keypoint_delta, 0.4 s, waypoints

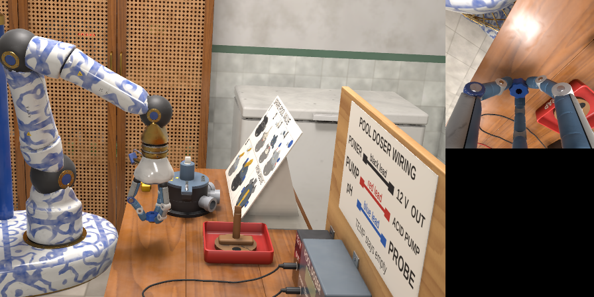R -133 588 1324, -1 100 0, 98 0 18, 24, tips 0 -21 146, 17 10 146, -17 10 146. Camera 1507, 2 30 95, 100 -6 0

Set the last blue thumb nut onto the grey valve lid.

R523469551527500485473499519t500512495i484490491m514491492
